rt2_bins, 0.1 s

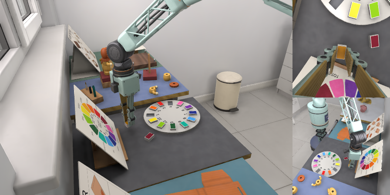R 711 -708 69, 0 -1 -100, -28 96 -1, 25. Base. Camera 854 113 664, -24 -83 -50, -95 30 -6

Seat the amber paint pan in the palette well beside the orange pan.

0 117 122 130 129 128 115 230 128 128 128
